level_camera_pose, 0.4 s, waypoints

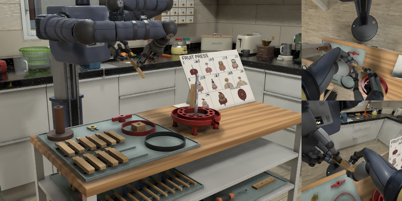R -46 239 1449, -57 82 5, 9 0 100, 28, tips 15 25 124, 23 68 125, 7 68 125, -10 42 57, -22 41 52. L -98 208 1455, 64 77 -6, 76 -64 -7, 3, tips 15 -39 125, 21 -58 123, 4 -57 121, -10 -40 66, -21 -39 59. Base. Camera 499, 0 27 96, 100 0 0
R489560612443582505509500600028t500500500i500500500m500500500r500500500l500500500 L475552614564577494576436493003t500500500i500500500m500500500r500500500l500500500 B500500500

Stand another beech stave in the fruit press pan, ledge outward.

R494560597451587506519504598028t500499500r500497507l500499505 L477552614563578495577437495000t500487495i500506498m500504498r500500501l499500500 B501500500
